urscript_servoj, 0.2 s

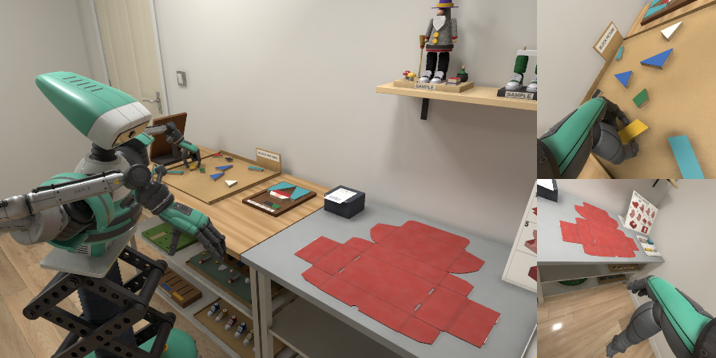R joints 47 116 -11 138 99 -61 44, 404 -290 226, 0 0 -100, 100 0 0, 96, tips 15 -12 123, 21 106 124, 4 106 125, -13 107 122, -28 104 102. L joints 104 125 -102 57 129 -65 -71, 122 790 28, -2 0 -100, -99 -14 2, 23, tips 15 -20 124, 15 -73 125, 7 -43 74, -10 -40 66, -21 -39 60. Torso joints 175. Base. Camera 624 -1036 725, -6 92 -39, 100 5 -3
servoj([0.8181, 2.0324, -0.1989, 2.4128, 1.7236, -1.0730, 0.7661]) # right
rq_move(0) # right
set_thumb([0.015, -0.012, 0.123]) # right
set_index([0.021, 0.106, 0.124]) # right
set_middle([0.004, 0.106, 0.125]) # right
set_ring([-0.013, 0.107, 0.122]) # right
set_little([-0.028, 0.104, 0.102]) # right
servoj([1.8186, 2.1789, -1.7745, 0.9918, 2.2445, -1.1392, -1.2361]) # left
rq_move(193) # left
set_thumb([0.015, -0.020, 0.124]) # left
set_index([0.015, -0.073, 0.125]) # left
set_middle([0.007, -0.043, 0.074]) # left
set_ring([-0.010, -0.040, 0.066]) # left
set_little([-0.021, -0.039, 0.060]) # left
set_torso([0.175])
set_base([0.000, 0.000, 0.0000])

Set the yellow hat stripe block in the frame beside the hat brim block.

servoj([1.8214, 2.1788, -1.7779, 0.9917, 2.2441, -1.1367, -1.2373]) # left
rq_move(194) # left
set_middle([0.006, -0.043, 0.074]) # left
set_base([0.000, 0.000, 0.0002])
